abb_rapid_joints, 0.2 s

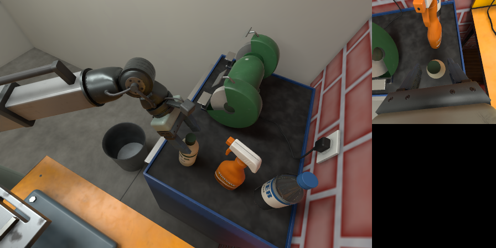R joints 57 105 159 162 -18 -72 -152, 490 -799 1043, 5 -61 -79, -100 -9 0, 66. Camera 268 -871 1488, 49 20 -85, 46 -89 6
MoveAbsJ [57.2,105.2,159.2,161.9,-17.5,-71.8,-151.7], vmax, fine, tool0;
g_MoveTo 65.7;

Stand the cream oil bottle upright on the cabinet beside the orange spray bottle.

! wait
